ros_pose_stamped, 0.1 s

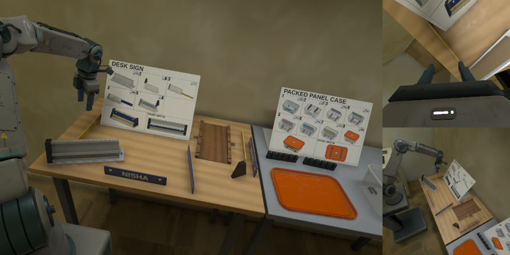R 618 163 994, -4 19 -98, -60 -79 -13, 60. Camera -141 -299 1496, 82 2 -57, 12 -98 14
pose: {position: {x: 0.6184, y: 0.1633, z: 0.9941}, orientation: {x: -0.945, y: 0.310, z: 0.048, w: 0.087}}
gripper: {position: 0.0602}

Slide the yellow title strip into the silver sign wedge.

pose: {position: {x: 0.6426, y: 0.1528, z: 0.9918}, orientation: {x: -0.974, y: 0.185, z: 0.085, w: 0.096}}
